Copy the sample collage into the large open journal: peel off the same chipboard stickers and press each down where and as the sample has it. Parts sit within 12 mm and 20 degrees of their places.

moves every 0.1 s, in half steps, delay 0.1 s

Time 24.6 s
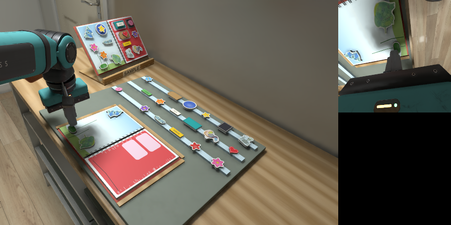C536 R438612385501600509424506435000

R501506499
R500504497
R500504497
R500504497
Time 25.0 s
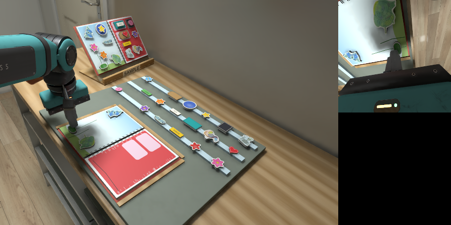C536 R438614385501600510424507435000

R500504497
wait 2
R500488497
R500472497499500501500
R510466496490500501500
R523470498480500502530
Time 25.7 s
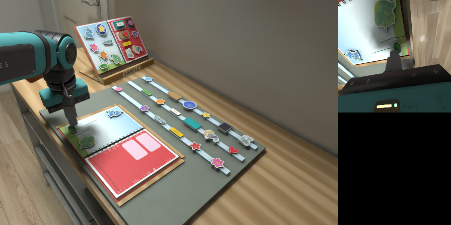C536 R439610385501600508424506435000

R551478507
R577478515492500500500
R606482519
R624490526
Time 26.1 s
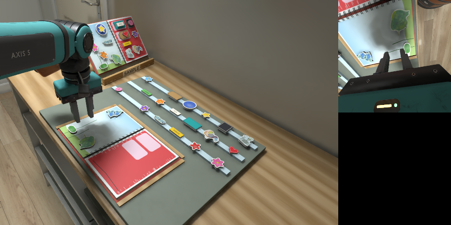C536 R451607387500600500424500434030

R635496531
R637498532500498500500
R637498529
R635500529
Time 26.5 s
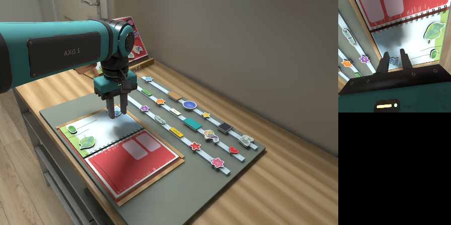C536 R476607393499600500425499434030

R629506527
R620514525
R593520519
R564520512500498497500
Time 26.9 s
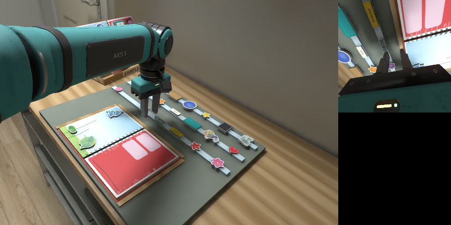C536 R498609398499600500425499434030

R533512505
hold
hold
hold
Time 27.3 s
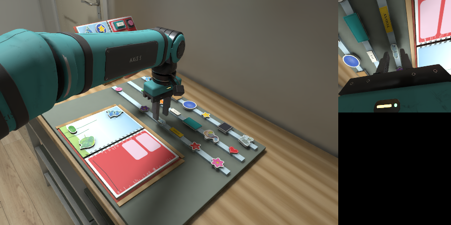C536 R503611399500600500426500433030

hold
hold
R499516499
R497530500
R497528500
